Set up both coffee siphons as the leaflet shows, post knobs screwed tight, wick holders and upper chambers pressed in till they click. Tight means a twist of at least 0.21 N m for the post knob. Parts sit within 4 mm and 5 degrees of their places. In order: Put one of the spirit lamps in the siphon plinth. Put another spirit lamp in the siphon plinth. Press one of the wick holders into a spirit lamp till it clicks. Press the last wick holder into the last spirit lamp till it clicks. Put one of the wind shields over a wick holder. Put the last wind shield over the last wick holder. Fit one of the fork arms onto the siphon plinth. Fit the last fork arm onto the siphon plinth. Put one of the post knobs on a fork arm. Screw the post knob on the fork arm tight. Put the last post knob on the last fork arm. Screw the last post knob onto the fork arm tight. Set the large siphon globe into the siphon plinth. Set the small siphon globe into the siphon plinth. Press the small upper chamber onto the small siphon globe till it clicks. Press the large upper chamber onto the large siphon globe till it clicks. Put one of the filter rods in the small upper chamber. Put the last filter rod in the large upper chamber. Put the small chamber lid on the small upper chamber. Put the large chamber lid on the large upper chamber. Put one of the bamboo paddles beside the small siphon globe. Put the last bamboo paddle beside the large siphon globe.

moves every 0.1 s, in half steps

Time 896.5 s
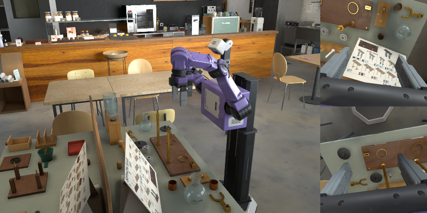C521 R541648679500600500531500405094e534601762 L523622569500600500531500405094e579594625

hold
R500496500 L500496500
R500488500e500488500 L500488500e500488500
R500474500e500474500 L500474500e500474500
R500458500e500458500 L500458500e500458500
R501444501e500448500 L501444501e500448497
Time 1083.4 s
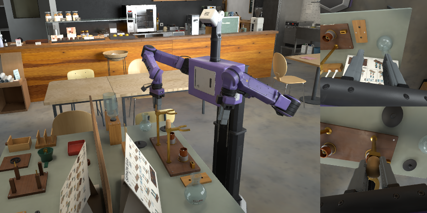C521 R494664656500600499447501585026e479591737 L572639546485599499505500400039e652625562

R504498502501648499500
R506498500503648497500
R506498500503648497500
R506498500503648497500
R506498500501648499500
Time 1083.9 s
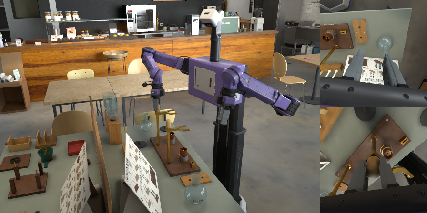C521 R494664656500600499543501590026e478594737 L572639546485599499505500400039e652625562

R506498500501648499500
R504498499501650499500
R503498500501646499500
R501498501501608499500
hold
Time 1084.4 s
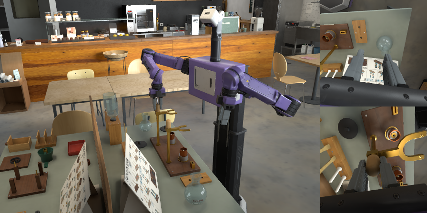C521 R494664655500600500598500519027e478597737 L572639546485599499505500400039e652625562

hold
hold
R503498503501506499500
hold
hold
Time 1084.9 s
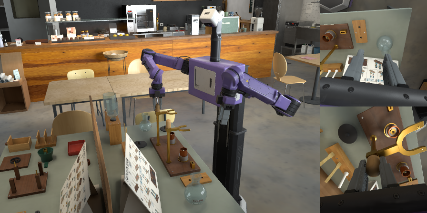C521 R494664656500600500600500508027e478597737 L572639546485599499505500400039e652625562

R503498503501502499516
hold
hold
hold
R500502500500496500500
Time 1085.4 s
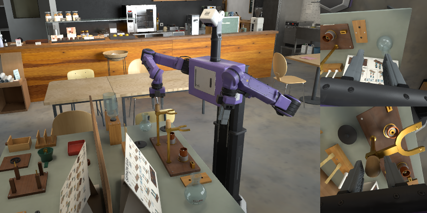C521 R495663656501600500600499507043e478597737 L572639546485599499505500400039e652625562

R499502499500466500500
R500500500499430499500
R500500500499402499500
R500498500497394500500
R500500500499418501500
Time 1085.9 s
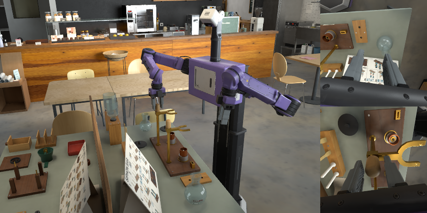C521 R495664656501600500588499548043e478596737 L572639546485599499505500400039e652625562

hold
hold
R500498500500494500500
R500498500
hold
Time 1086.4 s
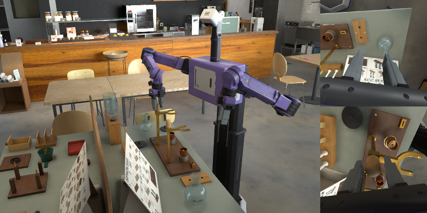C521 R495664656501600500576500565043e478595737 L572639546485599499505500400039e652625562

R500494500 L497504497500500500504
R500464500 L482524487500500497500
R499430501 L464548474500500494505e485474487
R498396507500502500500 L446572460502502493500e475458480
R498384518500506500500 L433586450500502492505
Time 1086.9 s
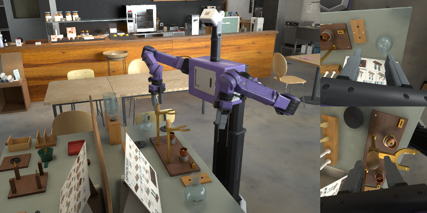C521 R495655656501600500576500565043e479591738 L568644543488599500505500400049e650622560

R498404544499518499500 L428596444500502492500
R497434572497532497500 L425598442499502493505
R495464596496542496500 L424600443499500493500
R492480607496548496500 L424600443497502491504
R490488612496550496500 L424598443497502491500e392434473
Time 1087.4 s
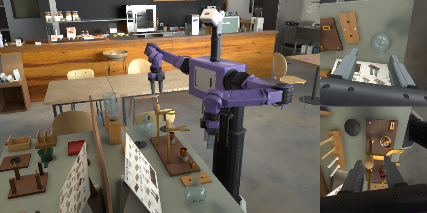C521 R494642669501600497587500549043e485590754 L554663532495600501505501400063e637606554

R489492610497550497500 L426598443496502493503
R483492607496550498500 L432588449497502494500
R479494606496550498500 L442574459499500496500
R469494604496550498500 L460548472
R462496602496550498500
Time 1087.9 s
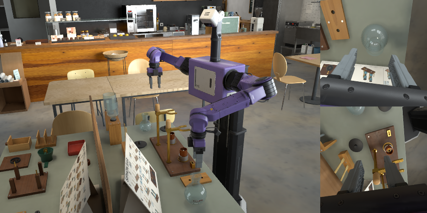C521 R490640690501600492598500517043e496602776 L542680523501600501504501400066e617600550

R452496601496552498500
R445498596496552498500
R437498590497550500500
R430500586497550500500
R423502582496550501500
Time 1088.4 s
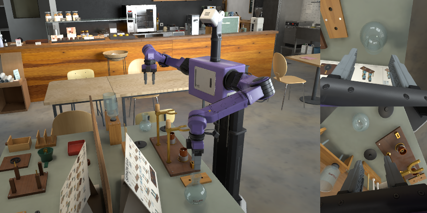C521 R479639708499599488599499484043e508616787 L540681522500600500504500400066e615600550

R419502580496550501500
R417502579497550503500
R420502573497548503500e522512512
R442502552500536503500
R467502532
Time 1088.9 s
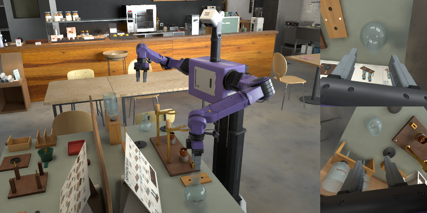C521 R464639722494599486589499454043e513621790 L540681522500600500504500400066e615600550

L500500500
R496500504
hold
hold
L500524500500502500500
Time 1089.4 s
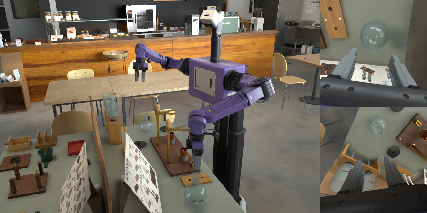C521 R463639724493599487587500450043e514621790 L540681522500600500504500400066e615600550

L501550501
L503570500
L503576500
L501568499
L500556500
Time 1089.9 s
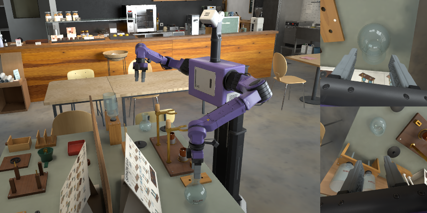C521 R462639724493599487587500450043e514621790 L541693522500600500503500400066e612603550

L500536500
hold
hold
hold
hold
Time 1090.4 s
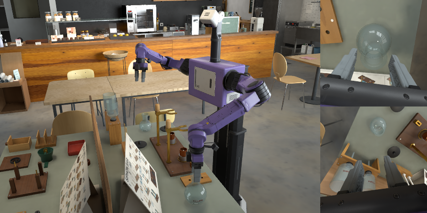C521 R462639724493599487587500450043e514621790 L541697522500600500503500400066e611604549

L500500500500500500460
L500500500500500500460
L500500500500500500460
L500500500500500500490
L500500500500500500490
L500500500500500500490
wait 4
L500482503
L500460506500502500500
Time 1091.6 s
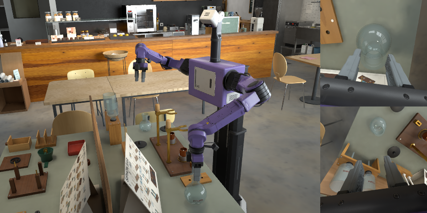C521 R462639724493599487587500450043e514621790 L541696522500600500503500400051e611604549

L499428523500510500500
L500406544500520500500e542476504
L501390568500530500500e552476506
L501384585499538501500
L500382596499542501500
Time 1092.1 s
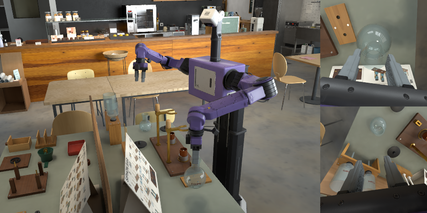C521 R462639724493599487587500450043e514620790 L541678533500600500487500401051e618600550

L500382602500544500500
L500382602500544500500
L499382603501544499500
L502382603500544500500
L502382603500544500500e504464513
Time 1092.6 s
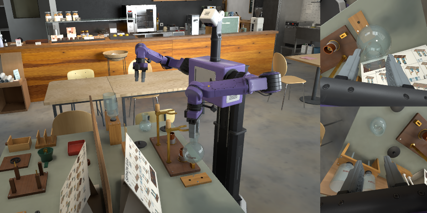C521 R462639724493599487587500450043e514620790 L541655553500600500459500409051e624594553

L502382603500544500500e500460514
L500382605500544500500e493454515
L500386608500544500500
L501392615500544500500
L503404622500544500500
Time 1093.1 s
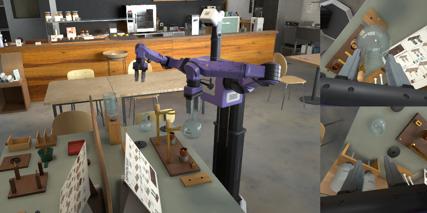C521 R462639724493599487587500450043e514620790 L541633573500600500434500425051e623585556

L502416630500544500500
L501434640500544500500
L502450647500544500500e457440533
L502470653501544499500e448446533
L502484656501544499500e440448535
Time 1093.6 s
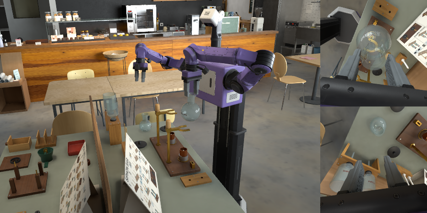C521 R462639724493599487587500450043e514620790 L541622600500600499415499447051e617572562

L502494656501544499500e431448541
L502496658500544500500e427448548
L502498658500544500500
L502500658501544499500
L502500658503544500500
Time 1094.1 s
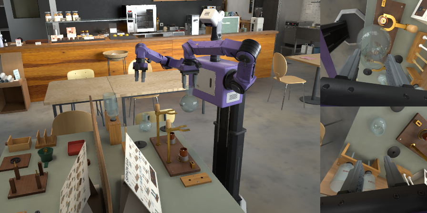C521 R462639724493599487587500450043e514620790 L541622630500600499404500474051e603562571

L503502657503544500500e410464574
L503508657503544500500e408470580
L503518654503544500500e405480585
L502542644503546500500e402492585
L503570627503546500500e400506581
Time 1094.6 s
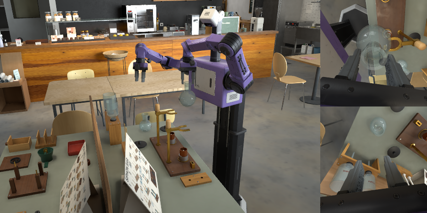C521 R462639724493599487587500450043e514620790 L541626659500600499400500503051e585556587

L503602599501546499500e401524564
L504626568501544499500e404540547
L502642537501544499500e410554530
L497648517503544500500e416562519
L484648501503544500500e422570514
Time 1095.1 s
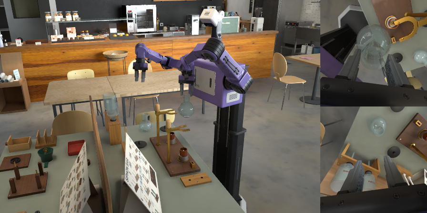C521 R462639724493599487587500450043e514620790 L540651670500600499405500532051e567563596

L469640494501540501500e426576507
L451610486500530500500
L440576483
R500500500 L449542485
hold
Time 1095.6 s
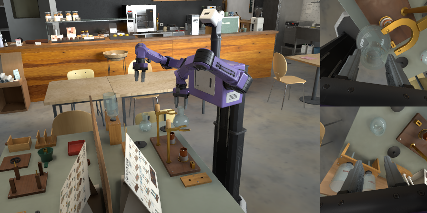C521 R462639724493599487587500450043e514620790 L531669668500600499412501547051e556575597

hold
hold
hold
hold
L486498494
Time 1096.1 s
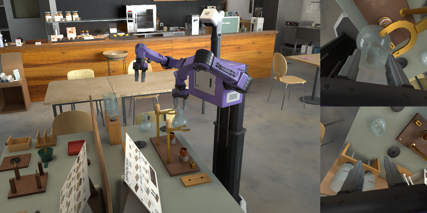C521 R462639724493599487587500450043e514620790 L530669667500600499412500547051e555576597

L472498488
L462496484499500501500
L457498483
L455498485
L455498485
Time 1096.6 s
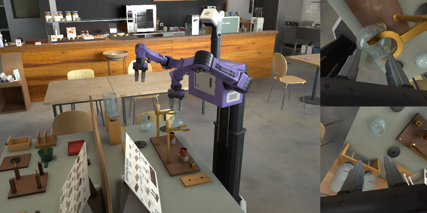C521 R462639724493599487587500450043e514620790 L523669664500600499412500547051e554578596

L456498486e493518493
L458498488
L468504489
L479510492
L489510497
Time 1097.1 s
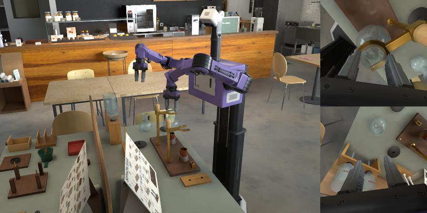C521 R462639724493599487587500450043e514620790 L516670662499600499412500547051e553581596

hold
L499502499
hold
hold
L501502499500500500515
hold
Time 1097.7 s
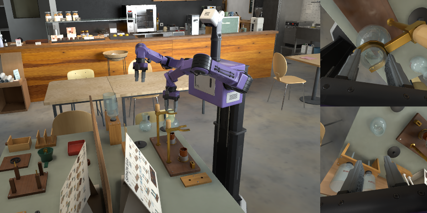C521 R462639724493599487587500450043e514620790 L516671662500600499412500547063e553581596

L500502500
hold
L500500500
hold
hold
R509472492501486499503 L500464497
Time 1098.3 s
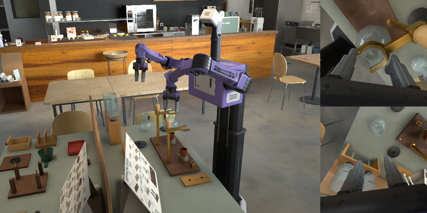C521 R462639724493599487587500450043e514620790 L516671662500600499412500547066e553581596

R517454486503470497506 L503430492500498500500
R522472482504458499500 L515408469500486500500e546452467
R524514482506452497503 L530412441500472500500
R522558485507450499500 L543428415501460499500
R514582489507448499503 L551440399501454499500
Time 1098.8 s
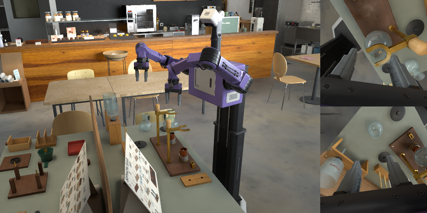C521 R466640721497599490597500477055e512618789 L520656653499600499406500534066e562573589

R510594493507450499500 L555448392501450499500e604460423
R507598496506450500503 L558452390499448499500e611468425
R507600499506450500500 L559454388499448499500
R506600500506450500503 L558456387499448499500
R504598499506450500500 L558460387500448497500
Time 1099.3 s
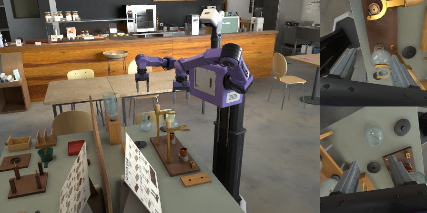C521 R467659721501600494599500511061e515621791 L531646632499600499400499500066e583567575

R503598500507450502503 L558464384500448497500
R503600500506450503500 L558470384500448497500e627514448
R503600500506450503500 L559474383500450497500e627526451
R504596499506450503500 L559480383499450499500e623538455
R504586499506454503500 L562484383499448499500
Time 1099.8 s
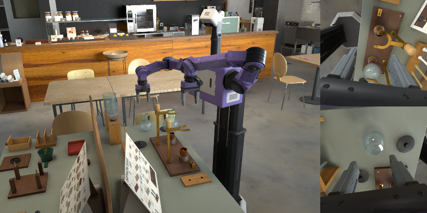C521 R468679720501600498590499544064e515621791 L542640609500600500406500466066e608569564

R503562500503468503500 L562490383499448499500e617566460
R500534500501482501503 L561494381500448497500e607594456
R500512500 L561500381500448497500e599614459
L560502380499448499500e590626467
L560504380499448499500e583628479
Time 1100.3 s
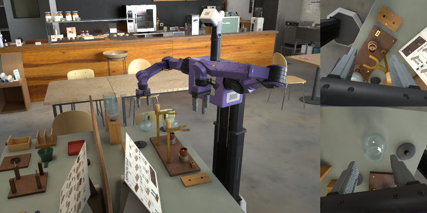C521 R468684720501600500584500553067e514621790 L554639586499600501423500436066e630587556

L560504380497448497500e577620491
L561502378497448497500e568612502
L561502378497448497500
L561502378499448499500
R500500500 L560504380499448499500
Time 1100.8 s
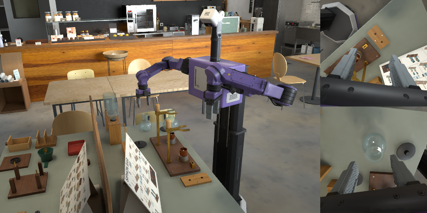C521 R468684720501600500585500553067e514621790 L565639563499600501449501414066e644610556

L559504383499450499500
L554502391497454497500
L540502420497466497500
hold
hold
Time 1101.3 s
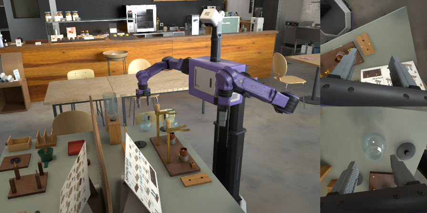C521 R468684720501600500585500553067e514621790 L573640547499600501472500404066e648620559

hold
hold
hold
R503524497501500501500
R504550493
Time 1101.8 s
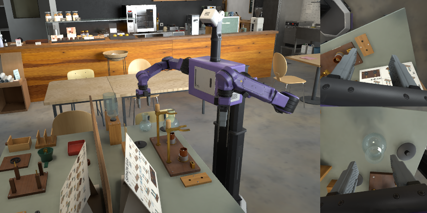C521 R468686720500600500585500553067e514621790 L574640546500600500472500404066e649620559

R507572493
R506576494
R504568496
R503556497499502501500
R501536499
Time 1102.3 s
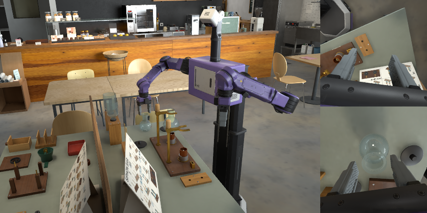C521 R469699719500600500585500553067e510620788 L574640546500600500472500404066e649620559

R500520500
hold
R500502500
hold
hold
R500500500500500500460
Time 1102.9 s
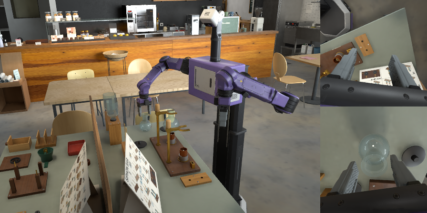C521 R469701719500600500585500553067e510620788 L574640546500600500472500404066e649620559

R500500500500500500460
R500500500500500500460
R500500500500500500490
R500500500500500500490
R500500500500500500490
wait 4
R500480500
R503458497500498500500
